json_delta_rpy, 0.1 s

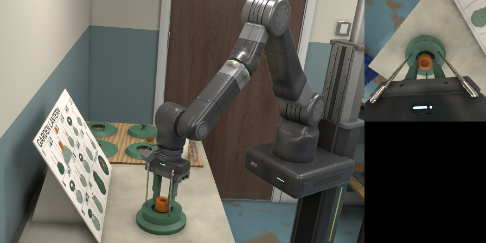R 638 65 886, 6 3 -100, 38 -92 0, 37. Base. Camera 1223 917 1478, -56 -76 -34, -82 56 9

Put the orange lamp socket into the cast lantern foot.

{"arm": {"position": {"x": -0.2, "y": 0.3, "z": -0.9}, "grip": 0.26}}
